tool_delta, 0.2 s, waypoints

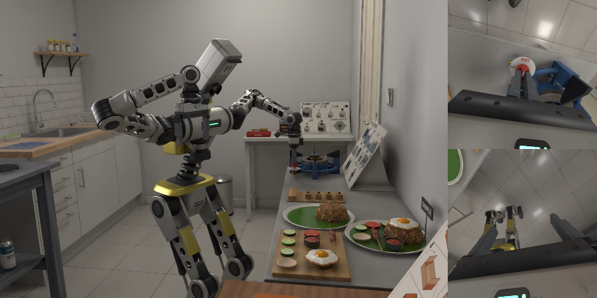R -109 209 1259, 0 100 0, -66 0 -75, 110. L 335 441 1886, 0 100 -1, 21 1 98, 9. Base. Camera 534, -1 19 98, 100 4 0

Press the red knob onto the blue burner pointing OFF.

L500500506500500500491
